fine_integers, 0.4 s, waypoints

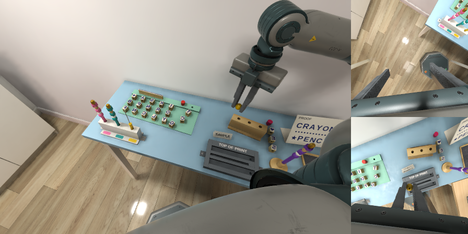R 368 -354 264, 0 -1 -100, -91 -42 1, 20. L 424 456 390, 0 0 -100, 0 -100 0, 128. Base. Camera 124 -26 651, 57 -21 -80, -35 -94 0
36753,-35358,26352,26356,-16929,61,2009,42430,45630,38967,-31392,-21,27,12800,0,0,0

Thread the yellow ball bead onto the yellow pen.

43171,-22006,26402,27962,-14281,-15,1530,42403,45702,38941,-31414,-13,12,12800,-6,-3,-4
